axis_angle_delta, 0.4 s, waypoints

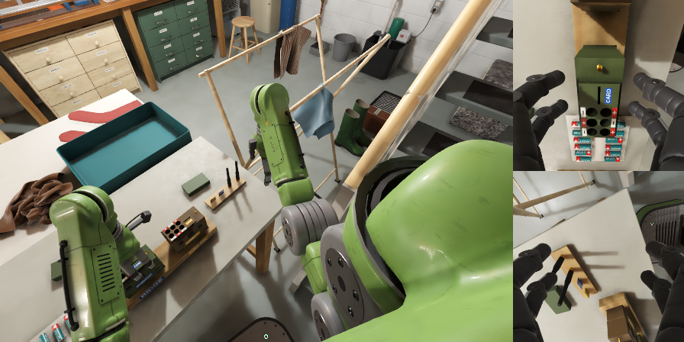R 495 -330 1019, 1 2 -100, -98 18 0, 100, tips 18 -58 147, 18 58 147, -18 58 147, -18 -58 147. L 447 112 980, 0 1 -100, -97 -24 0, 71, tips 18 44 146, 18 -43 146, -18 -43 146, -18 44 146. Base. Camera 97 -42 1621, 52 -34 -78, -54 -84 0

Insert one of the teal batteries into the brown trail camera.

right position: -0.3 -0.8 0.0; gripper: 10.0; thumb: 0.0 0.0 0.0; index: 0.0 0.0 0.0; middle: 0.0 0.1 0.0; ring: 0.0 0.0 0.0
left position: 1.3 -0.8 4.5; rotation: -0.02 0.00 -1.00 32.8; gripper: 7.2; thumb: 0.0 0.0 0.0; index: 0.0 0.0 0.0; ring: 0.0 0.1 0.0
base: 0.0 0.0 0.0
